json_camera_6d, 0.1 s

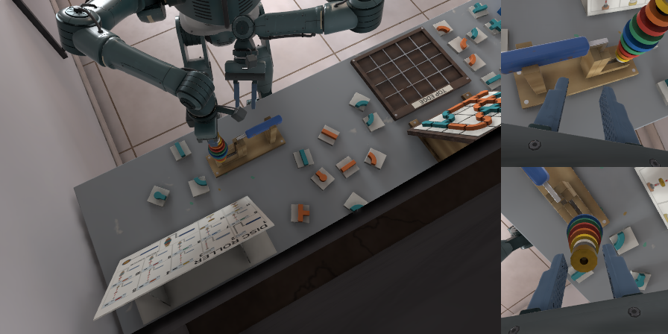R -98 -86 851, 6 33 94, 5 94 -33, 40. L -15 -184 948, 0 90 43, -100 -2 2, 36. Base. Camera 981, -2 -34 -94
{"right": {"position": [-0.098, -0.086, 0.851], "rotation": [0.997, -0.066, -0.043, 0.048, 0.942, -0.333], "gripper": 0.040}, "left": {"position": [-0.015, -0.184, 0.948], "rotation": [-0.028, 0.432, -0.902, -1.000, -0.016, 0.023], "gripper": 0.036}, "base": [0.000, 0.000, 0.000]}

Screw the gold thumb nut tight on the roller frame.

{"right": {"position": [-0.097, -0.086, 0.851], "rotation": [0.925, -0.362, 0.111, 0.379, 0.871, -0.313], "gripper": 0.040}, "left": {"position": [-0.015, -0.184, 0.948], "rotation": [-0.028, 0.432, -0.901, -1.000, -0.016, 0.023], "gripper": 0.036}, "base": [0.000, 0.000, 0.000]}
